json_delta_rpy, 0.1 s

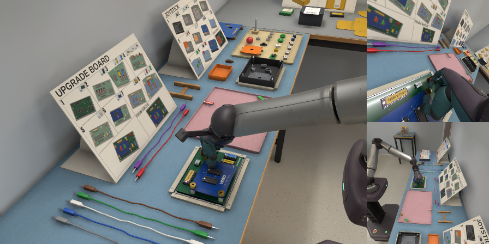R 520 141 29, -1 0 -100, 56 -83 0, 11, tips 18 28 106, 18 63 107, 7 45 63, -10 43 56, -22 42 51. Base. Camera 276 859 693, 33 -75 -57, -92 -39 -3

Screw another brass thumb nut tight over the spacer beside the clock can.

{"arm": {"position": {"x": 0.3, "y": -0.7, "z": -0.8}, "rotation": {"roll": -0.4, "pitch": 0.1, "yaw": 10.5}, "grip": 0.10, "middle": {"middle_x": 0.0, "middle_y": 0.0, "middle_z": 2.0}}}
